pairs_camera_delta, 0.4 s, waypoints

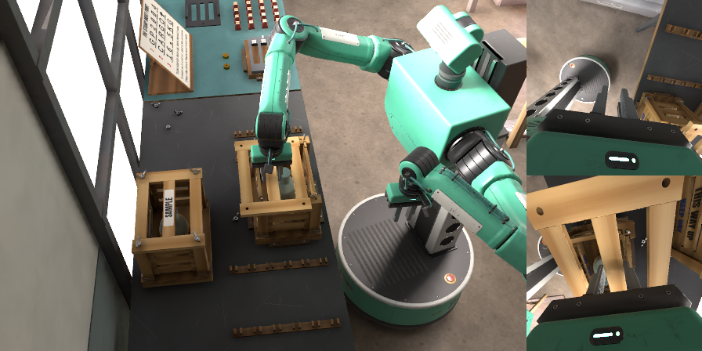R 25 4 1588, 2 63 78, -100 9 -4, 33. L 372 108 1455, 1 63 77, -100 8 -6, 24. Base. Camera 1472, -2 -63 -77

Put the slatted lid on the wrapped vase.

R: position x=+33 y=-35 z=+31 rotation rx=+0.0 ry=+0.0 rz=+0.0 grip=-33 | L: position x=+0 y=-1 z=+1 rotation rx=-0.1 ry=+0.0 rz=+0.0 | base forward=+0 left=+0 turn_left=+0.0
